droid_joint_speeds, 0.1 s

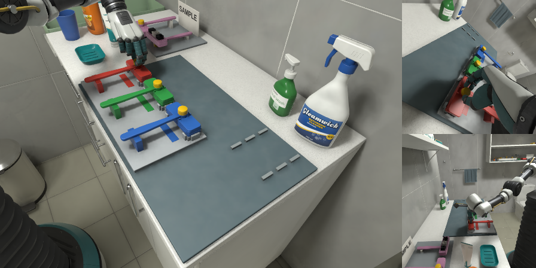R joints 62 -3 24 -33 -107 121, 577 -299 85, -1 0 -100, -53 -85 0, 18, tips 14 29 124, 24 63 125, 6 63 125, -10 43 56, -22 42 51. Torso joints 449. Base. Camera -28 -716 485, 67 21 -71, 34 -94 4

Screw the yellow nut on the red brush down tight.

[-0.01, 0.00, 0.03, 0.00, -0.01, -0.01, 0.74, -0.001, -0.014, 0.001, 0.000, 0.011, 0.001, 0.000, 0.012, 0.000, 0.000, 0.000, 0.000, 0.000, 0.000, 0.000, 0.000, 0.000, 0.000, 0.00]
